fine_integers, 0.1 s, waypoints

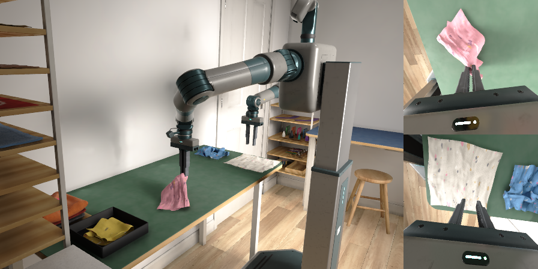R 426 -223 888, 0 1 -100, 100 2 0, 34. L 403 441 887, -1 0 -100, 100 2 -1, 8. Base. Camera -464 1469 1396, 58 -78 -24, -80 -61 2
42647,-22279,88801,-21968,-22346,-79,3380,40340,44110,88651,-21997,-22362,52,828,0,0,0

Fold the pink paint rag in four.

42629,-22286,88808,-22041,-22441,-86,3380,44580,38540,85651,-21743,-22126,669,448,-9,-75,-3
